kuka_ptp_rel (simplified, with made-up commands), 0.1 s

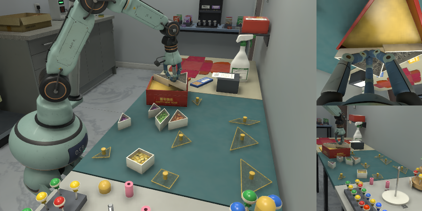R joints -41 15 95 -4 53 -72, 382 346 118, 7 15 -99, -42 90 10, 0, tips 0 -7 146, 6 2 146, -9 5 147. Torso joints 167. Base. Camera 653 -774 537, -27 86 -44, 95 30 0

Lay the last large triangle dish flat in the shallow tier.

PTP_REL {A1 0.15, A2 0.09, A3 0.26, A4 0.31, A5 -0.42, A6 -0.28}
GRIP(1.5)
